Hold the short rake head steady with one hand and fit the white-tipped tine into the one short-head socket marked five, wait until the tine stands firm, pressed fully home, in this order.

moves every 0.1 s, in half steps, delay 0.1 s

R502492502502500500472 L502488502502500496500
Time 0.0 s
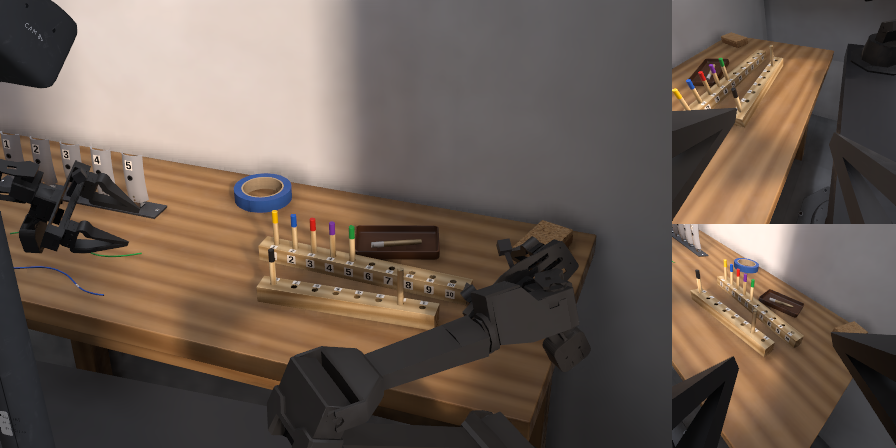C531 R549685532478529593588465531065 L422692568589545499485528405066

R501496512498498498500
R498500530490494497500
R492510555480486496500
R488518577471480492500
R486528597467478489500
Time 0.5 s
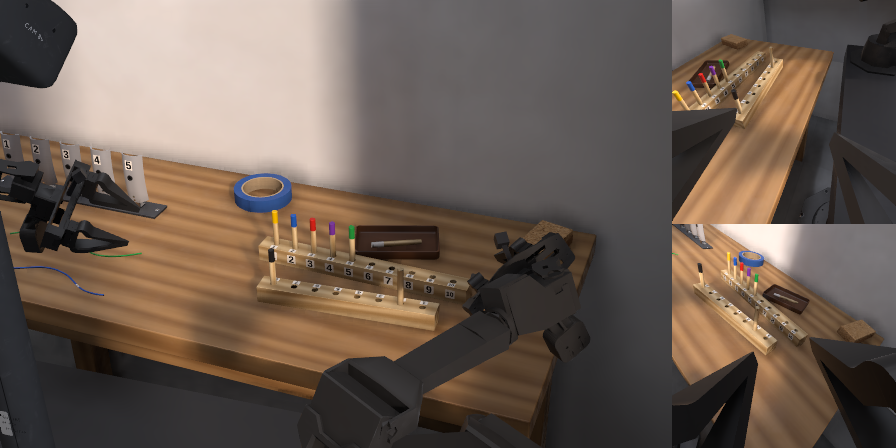C531 R547688540471540587585469543038 L422692568590544499485529405066

R483534612465476487500
R480538622467474485500
R478540628471472484500
R477542632475472486500
R475540635479472488500
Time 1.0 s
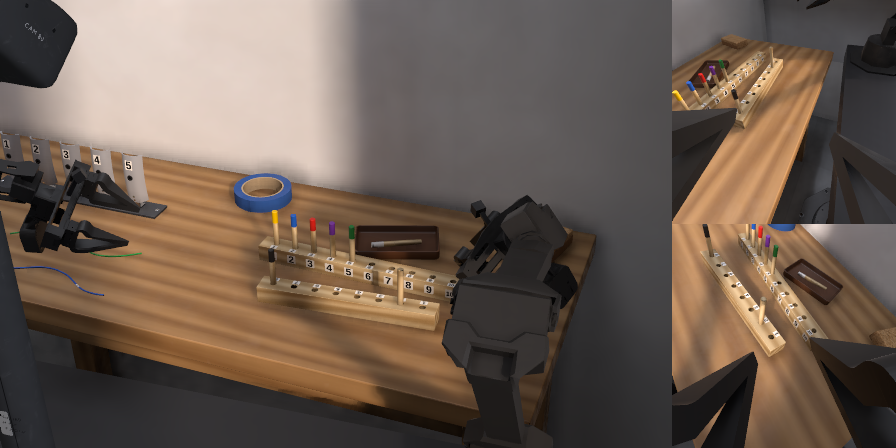C531 R542698564461562568572475565038 L422692568590544499485529405066

R473538635483472489500
R475536633485472489500
R475538635487472491500
R475540635489470493500
R473540635494470495500
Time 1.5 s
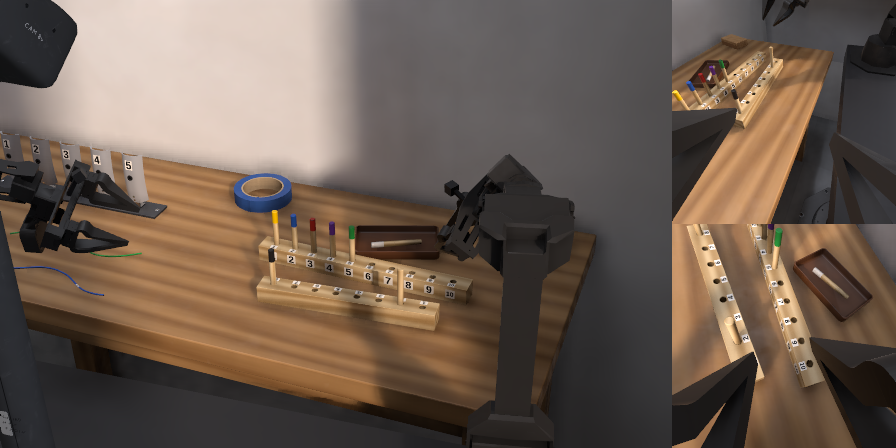C531 R537709590453572551556480580038 L422692568590544499485529405066

R469538635496470496500
R467534631498470496500
R467532629498470498500
R468530621498472498500
R473526611498474500500
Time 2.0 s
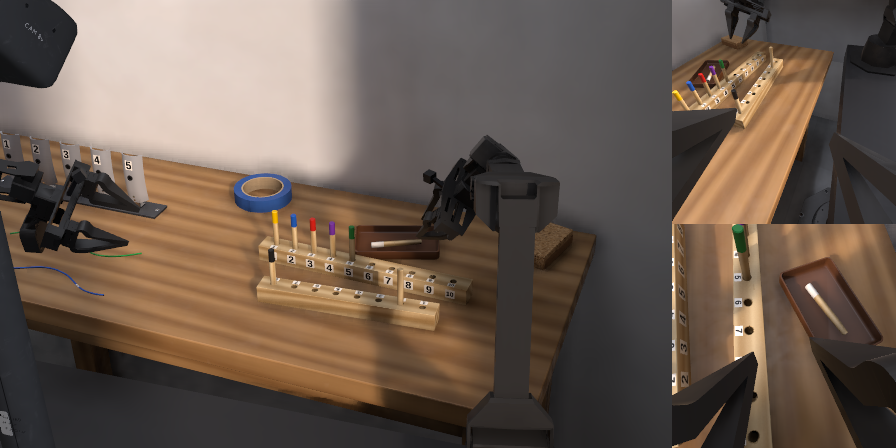C531 R531718613446575538540483590038 L422692568590544499485529405066

R476518598500478500500
R479512584502480500500
R484506570502484500500
R485502555504486500500
R489496541
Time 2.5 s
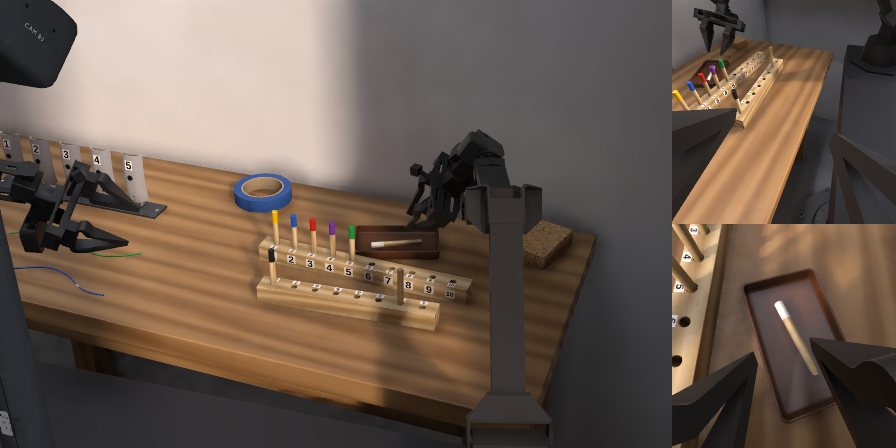C531 R527725630441576529528485595038 L422692568590544499485529405066

hold
hold
R497480508504498500500
hold
R496480504
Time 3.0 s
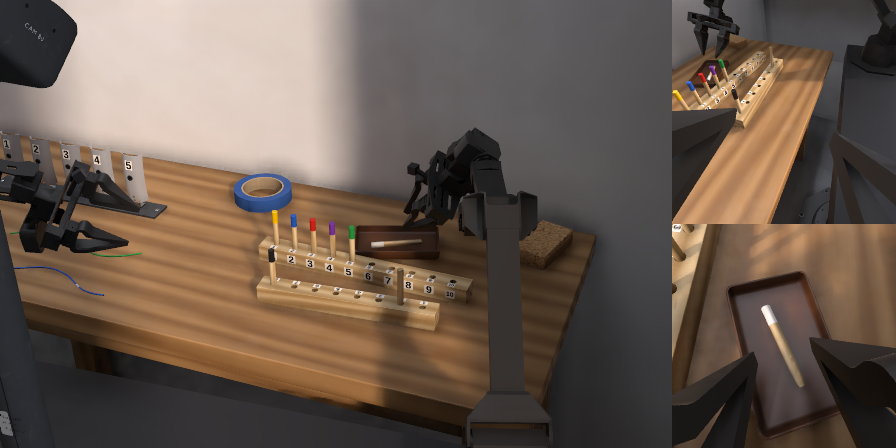C531 R527726631441576528526485595038 L422692568590544499485529405066

R496480504504500502486
R495490506
R491506509504498502500
R489522511
R485534513
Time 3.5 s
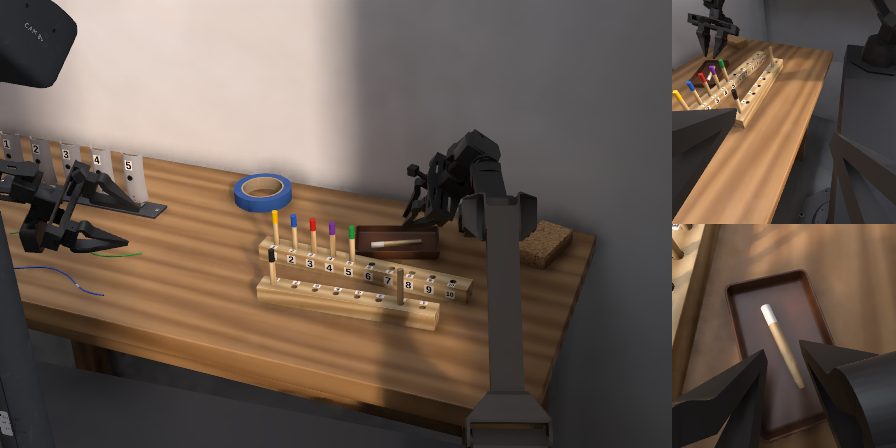C531 R527729632440576527526486596024 L422692568590544499485529405066

R485534513504498502500
R487534509502498502500
R491526507
R495516506
R497508506
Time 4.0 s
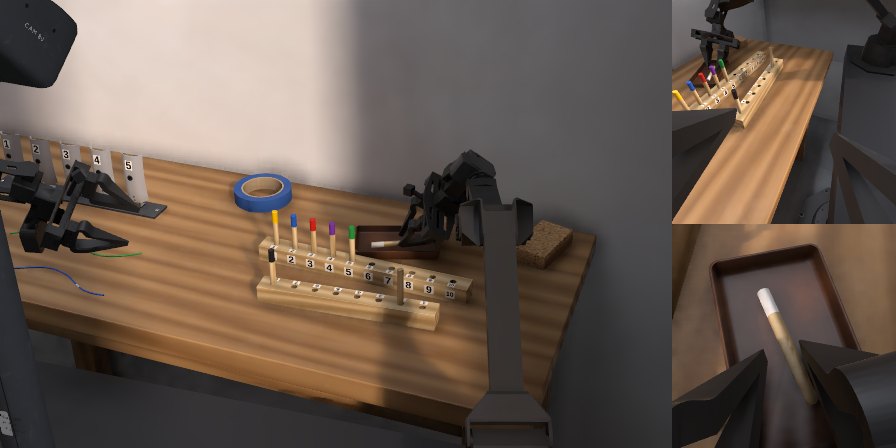C531 R525738633440576526525486596024 L422692568590544499485529405066

R497506506
R496502504
hold
hold
R498504502502498500496
R498506500
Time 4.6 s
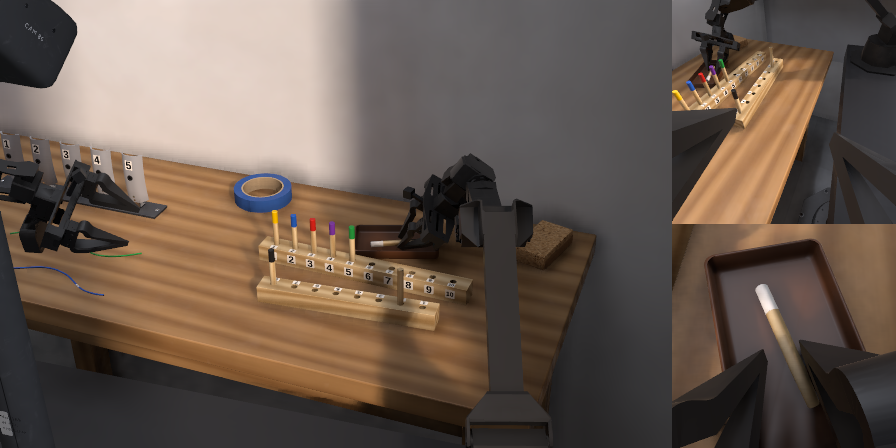C531 R525738633439575527525486596020 L422692568590544499485529405066

R498508500500498500496
R498510500
R498508500500500498496
hold
R498508500500500498497
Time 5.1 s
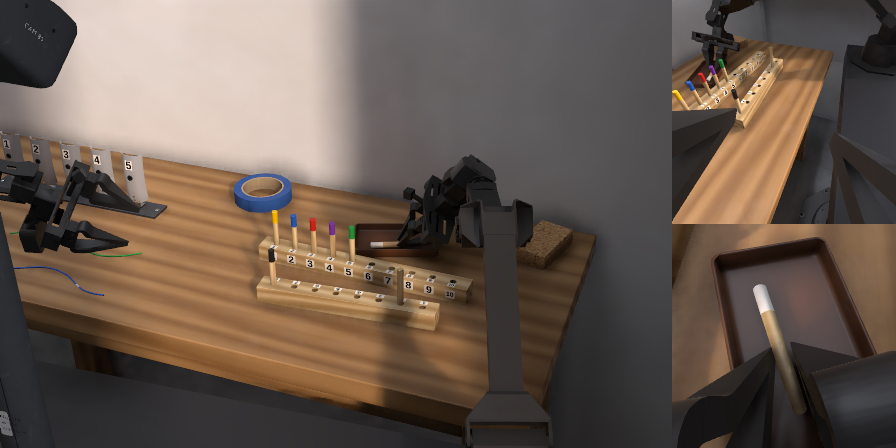C531 R525738633439574527525486596012 L422692568590544499485529405066

hold
R498508500500498498497
hold
hold
R500460504508498497500 L514486505498498504464
